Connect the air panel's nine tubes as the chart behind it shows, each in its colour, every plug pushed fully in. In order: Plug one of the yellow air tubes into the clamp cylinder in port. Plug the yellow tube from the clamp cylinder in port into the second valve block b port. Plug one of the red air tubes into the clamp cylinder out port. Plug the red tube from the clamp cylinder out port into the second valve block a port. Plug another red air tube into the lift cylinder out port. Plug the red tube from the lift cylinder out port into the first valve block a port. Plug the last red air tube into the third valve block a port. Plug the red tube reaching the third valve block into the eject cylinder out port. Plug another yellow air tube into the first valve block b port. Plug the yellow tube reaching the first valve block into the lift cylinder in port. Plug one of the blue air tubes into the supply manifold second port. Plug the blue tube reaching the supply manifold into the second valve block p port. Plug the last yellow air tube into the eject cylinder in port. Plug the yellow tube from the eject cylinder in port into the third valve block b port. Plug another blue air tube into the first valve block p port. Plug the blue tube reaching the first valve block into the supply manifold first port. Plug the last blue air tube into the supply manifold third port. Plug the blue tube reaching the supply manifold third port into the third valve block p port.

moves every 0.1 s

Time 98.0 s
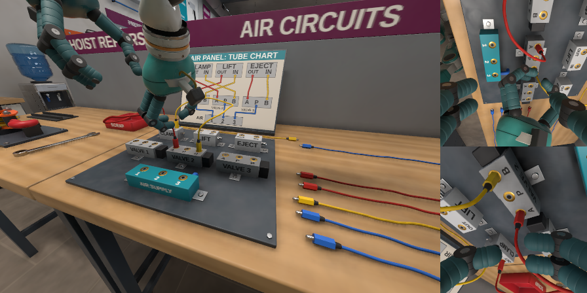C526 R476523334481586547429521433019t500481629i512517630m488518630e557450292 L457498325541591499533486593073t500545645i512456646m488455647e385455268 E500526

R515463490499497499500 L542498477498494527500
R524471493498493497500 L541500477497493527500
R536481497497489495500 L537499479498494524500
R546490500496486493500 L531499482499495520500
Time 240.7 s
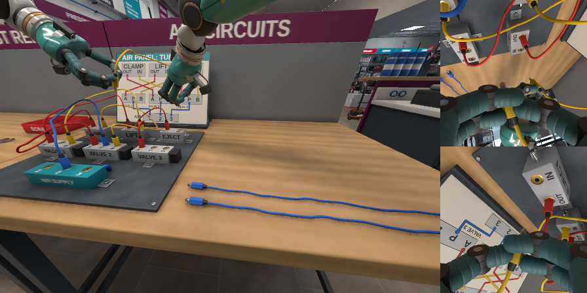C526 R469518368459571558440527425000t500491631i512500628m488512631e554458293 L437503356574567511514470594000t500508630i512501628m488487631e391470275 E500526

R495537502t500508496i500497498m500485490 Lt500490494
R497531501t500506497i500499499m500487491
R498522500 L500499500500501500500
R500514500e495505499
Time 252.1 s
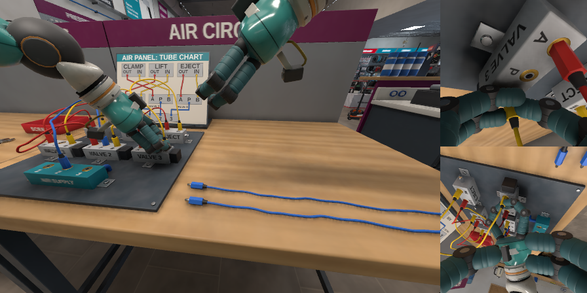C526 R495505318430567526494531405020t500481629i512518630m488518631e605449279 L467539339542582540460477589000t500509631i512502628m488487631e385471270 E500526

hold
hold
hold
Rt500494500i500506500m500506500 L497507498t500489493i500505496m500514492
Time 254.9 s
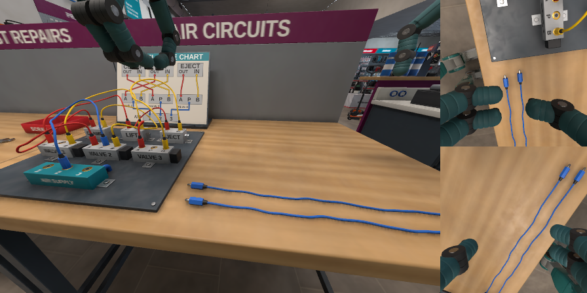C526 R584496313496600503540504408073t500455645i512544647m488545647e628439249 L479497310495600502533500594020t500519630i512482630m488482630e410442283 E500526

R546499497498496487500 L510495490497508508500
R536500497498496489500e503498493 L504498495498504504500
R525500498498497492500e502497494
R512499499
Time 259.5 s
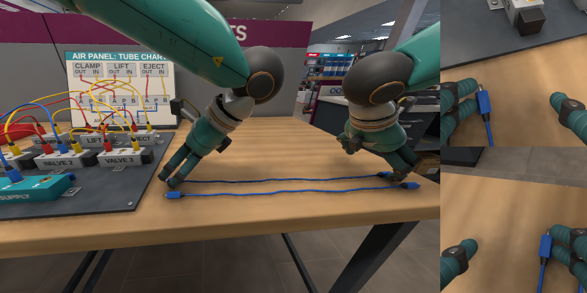C526 R591545330558576530537508408074t500455645i512544647m488547647e611460277 L480544325440576525530492595073t500546646i512456647m488454646e450465294 E500526

R500502512m500496500 L500501512
R500502511 L499501512
R500502509m500494500 L499501510
Rm500494500 L500501506m500503501
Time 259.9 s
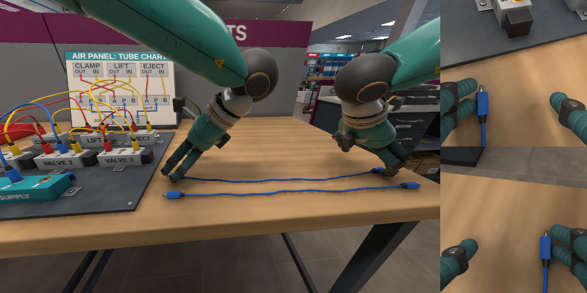C526 R591545333558576530537508408074t500455645i512544647m488548646e609461279 L480544328440576525530492595074t500546646i512456647m488453646e451466294 E500526

Rm500493500
Rm500493501 Lm500505501
Rm500493501 Lm500505500
Rm500493501 Lm500506500
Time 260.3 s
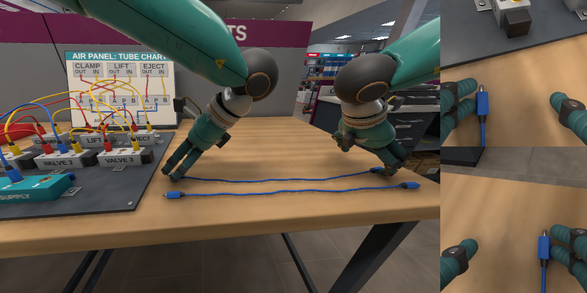C526 R591545333558576530537508408073t500455645i512544647m488546646e609461279 L480544329440576525530492595074t500546646i512456647m488453647e451466294 E500526

Lm500506500
R500502502 Lm500506500
Rt500504495i500495494m500492495 Lt500496496i500505494m500507496
R500502501500500501500t500509491i500488485m500487485 L499501501500500500500t500491491i500512485m500513486
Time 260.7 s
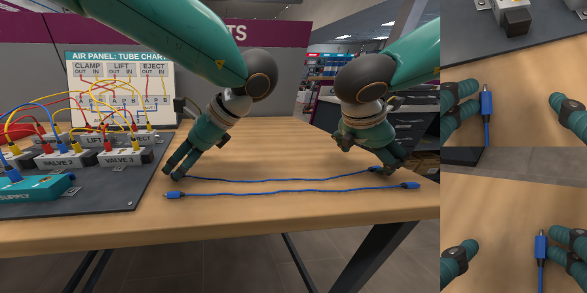C526 R591545333558576530537508408065t500458643i512540643m488539644e609461279 L480545329440576525530492595066t500543644i512460643m488460644e451466294 E500526

R501501500498500501500t500512485i500488485m500489485 L499500499499500500500t500489486i500511485m500511485
R502499498497500500500t500510489i500490490m500492490 L498499498498500499500t500489487i500510490m500509489
R502500497497500500500t500507493i500490496m500491496 L498499497497500499500t500493492i500510496m500509495
R502501497497500500500i500489499m500489499 L498500497496500500500t500496497i500510499m500510499
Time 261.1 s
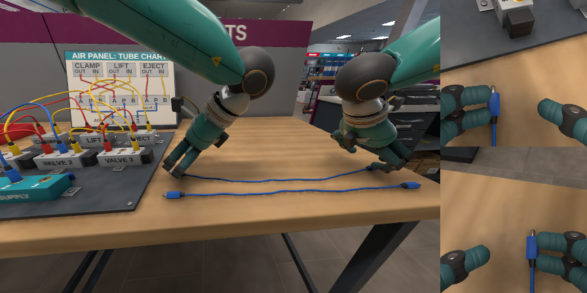C526 R591545333558577527537504407040t500470630i512528631m488528631e609461278 L479544328441577523530495595041t500530630i512473631m488472631e450466294 E500526

R502501498496500500500t500503500i500495500m500495500 L498501498496500500500t500497500i500505500m500510500
R502500498496500500500t500505500i500495500m500495500 L498501498496500500500t500495500i500505500m500505500
R501500497496500500500t500507500i500496500m500496500 L498501497496500500500t500492500i500504500m500504500
R502500497497500500500t500505500 L499500497497500500500t500495500
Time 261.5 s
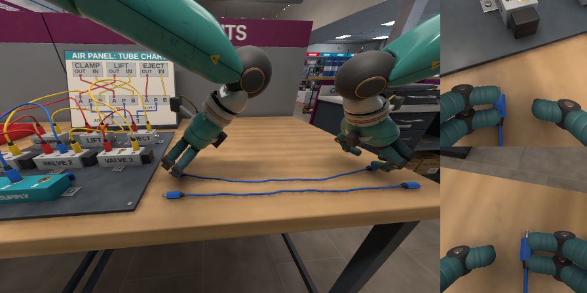C526 R592545331558579522537499407026t500476629i512519630m488519631e609461278 L478545326441579517530501595026t500524629i512481631m488481631e449466294 E500526

R502501497497500500500t500504500 L499500497497500500500t500496500i500502500
R502501497496500500500t500503500 L498501497496500500500t500497500
R502501498496500500500t500500499i500499499m500498499 L498501497496500500500t500499499i500502499m500502499
R501501498496500500500t500504497i500495498m500495498 L498501497496500500500t500495497i500505498m500505498
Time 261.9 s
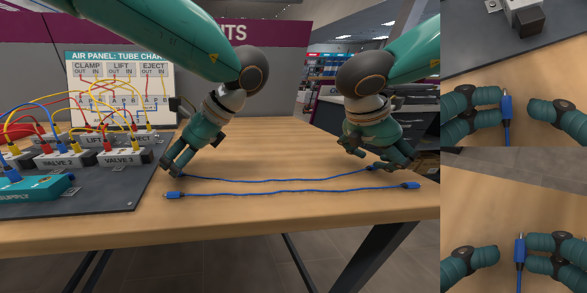C526 R593546330558580518538494408021t500479629i512518630m488517630e609461278 L477545325441579513530506595021t500521629i512483630m488483630e448466294 E500526

R501501497496500500500t500501500i500499500m500499500 L498500497497500500500t500499500i500501500m500501500
R502501497496500500500t500505499i500497499m500497499 L498500498497500499500t500499501i500499501m500498501
R502501498497500500500t500500501i500502501m500503501 L499501498496500499500
R502500498497500500500t500500501 L498501498496500500500
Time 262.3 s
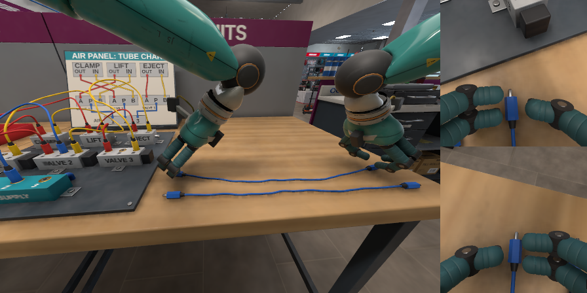C526 R594546329558581514538489408017t500482628i512516630m488516630e609461278 L477545324441581509530511595019t500519629i512483630m488483630e447466294 E500526

R501501498497500500500 L498501498
R501500499t500499501 L499500499499500500500
hold
hold
hold
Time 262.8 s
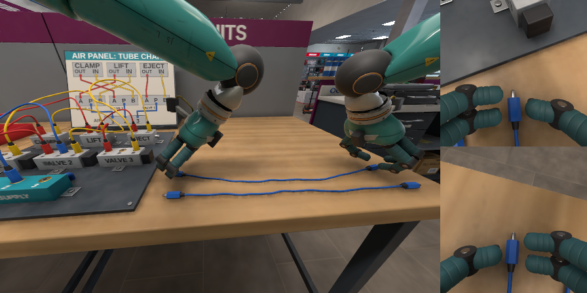C526 R594546329558581512538487408019t500481630i512517630m488518630e609461278 L476545323441581508530513594019t500519629i512483631m488482631e447467294 E500526

L501500500500503500500
L501500499500507500500
L501500499500510500500
L502500500499511500500
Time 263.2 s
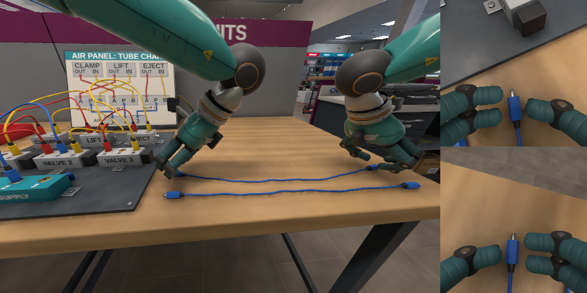C526 R594546329558581512538487408019t500481630i512517630m488518630e609461278 L476545323442581512537513592019t500519629i512483631m488482631e446466294 E500526

L502500500499511501500
L502500500500509501500
L501500499500505500500
hold
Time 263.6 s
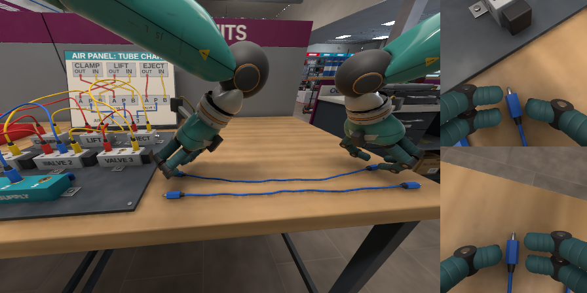C526 R594546329558581512538487408019t500481630i512517630m488518630e609461278 L477545323444580520550514586019t500519629i512483631m488482631e445464294 E500526

L500500500
hold
hold
R499502500500494499500 L500502501
R499503500499488499500 L500505501
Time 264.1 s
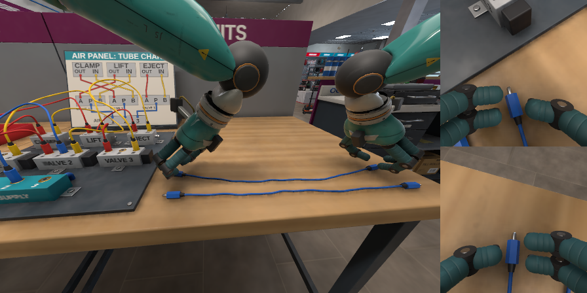C526 R594546329558581514541487410019t500481630i512517630m488518630e609461278 L477545324444580519550514586019t500519629i512483631m488482631e446465294 E500526

R499504500499486499500 L500506501
R499504500499488500500 L500506500
R500505500500493500500 L500506500
R500507500 L500506500
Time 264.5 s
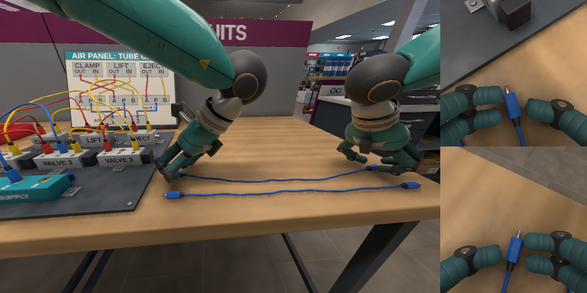C526 R594548329555580522555486418019t500481630i512517630m488518630e611461277 L477547324444580519550514586019t500519629i512483631m488482631e446466294 E500526

R500508500 L500506500
R500507501 L500506500
hold
R500504500
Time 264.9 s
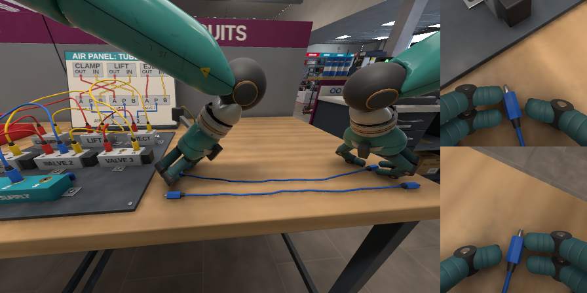C526 R594550329555580523555486418020t500481630i512517630m488519629e611462277 L477549324444580519550514586019t500519629i512483631m488482630e447468294 E500526

Rm500499502
hold
Rt500505500i500496501m500497502 Lt500496500i500504500m500503501
R500501500m500496502 L501501500t500495500i500505500m500504501
R500500500t500505500i500495500 L502500500t500495500i500505500
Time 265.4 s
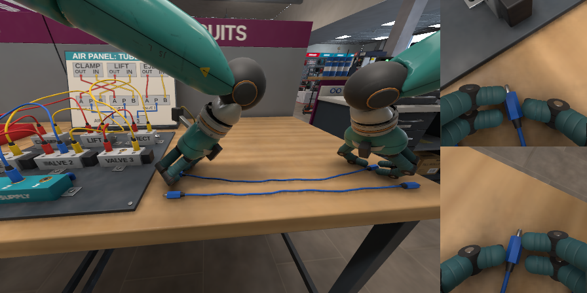C526 R594550329555580523555485418013t500485630i512514631m488517630e611462277 L477549324444580519550515585013t500515629i512486631m488484630e446468294 E500526

Rt500503500i500495500m500496501 Li500505500m500504501
Rt500503500i500495500m500495501 Lt500497500i500505500m500504501
Rt500503500i500495500m500495500 L501501501t500497500i500505500m500505500
R499502502t500504500i500495500m500495501 Lt500502500i500500499m500505500
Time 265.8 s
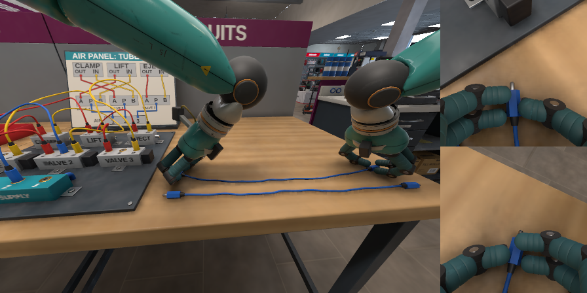C526 R594550329555580523555486418005t500489630i512508631m488513630e611462277 L478549324444580519550514585007t500513630i512490631m488487630e446467294 E500526

R499502502500500500500t500504500i500495500m500495501 Li500499499m500505500
Rt500501498i500498499m500498499 Lt500497498i500503499m500501500
R500501501t500507494i500494496m500492496e498497501 Lt500490494i500508496m500506497
Rt500513489i500490492m500487492 L500500501t500484490i500513493m500510494
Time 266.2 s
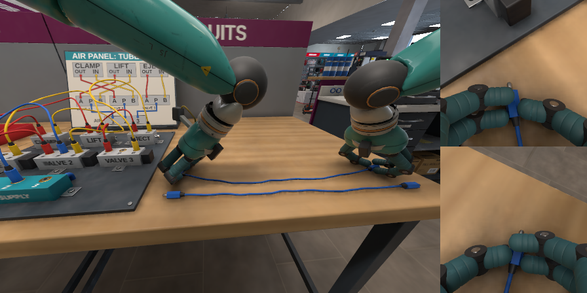C526 R594550329555580523556485418001t500490629i512503628m488513630e611461277 L478549324444580519550514585003t500512629i512494628m488488630e447467294 E500526

R500498501t500515489i500490493m500485492 L500498501t500484489i500512493m500513492
R500494500t500512492i500494497m500486493 L500495501t500486491i500505499m500515492
R499488500499500503500t500508496i500498500m500489495 L500492500500500499500t500491495m500513494
R497484499496499508500t500505497i500500501m500491496 L500490500499500498500t500494497i500499502m500510496
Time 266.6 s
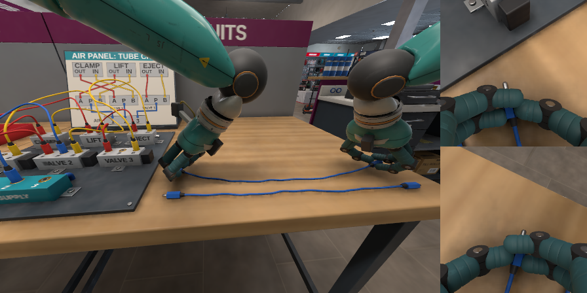C526 R593546329552582522556486418000t500491629i512500628m488514631e612459276 L478547324445581519550514585000t500509629i512500627m488487631e446466294 E500526

R495481498493499514500 L502487500497501494500t500495497
R494479498490499520500i500500499 L504485499496501489500
R491478499489499523500t500507495i500498498m500489494 L505483499494501485500t500493495i500501499m500511494
R488477499490500524500t500509494i500497498m500488494 L506483499492501482500t500491494i500502499m500513493
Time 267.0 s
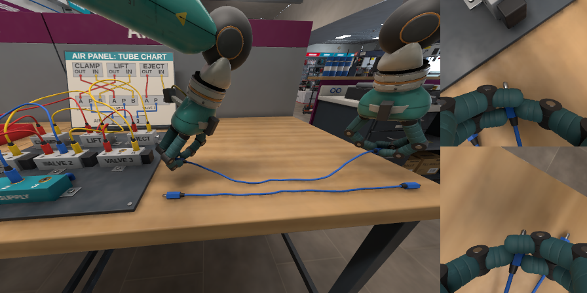C526 R589537328525596510561492421000t500491629i512500628m488513631e618453269 L480540323460591514554511584000t500510629i512500627m488488631e438461294 E500526

R479478501493502522500t500506496i500499499m500490495 L506483500492501481500t500490493i500502498m500513492
R471480504496504519500t500505497i500499500 L506483501493501481500t500489493i500504498m500515492
R462481507498507516500 L502482504494499482500t500492496i500501500m500512494
R456481508500509513500e491495509 L497481509496497483500t500493496m500511494
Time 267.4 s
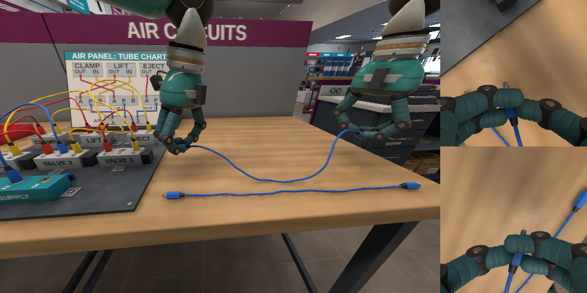C526 R574528330499600504555504416000t500491629i512500628m488513631e619452268 L482532324487599504555504583000t500509629i512500627m488488631e424459292 E500526

R454481508502509512500t500507496i500499499e490494509 L491480516499494484500e471494492
R455482507502509512500t500508495i500497498m500489494e491497508 L486480521501491485500
R455481508502510513500t500510493i500496497m500487493e490497508 L483477525502490486500t500492495i500502499m500513493
R455484508502510513500 L482480526502489486500t500490493i500503498m500514492
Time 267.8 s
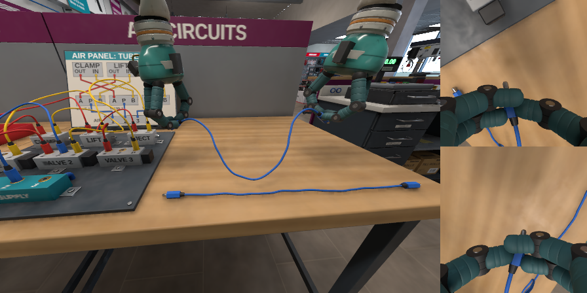C526 R554519333481598508540515410000t500491629i512500628m488513631e614450272 L477523334509599505543491590000t500509630i512500627m488488631e412457288 E500526

R455482508502510513500t500508496i500498499m500489495 L482479527502489486500t500489493m500515492
R454481508502509513500t500506497 L481478527502489487500t500492495i500501499m500512493
R455482508502509513500i500499499 L482479526502489487500t500494496i500500499m500512494
R454482508502510513500 L482479526503489486500i500501500
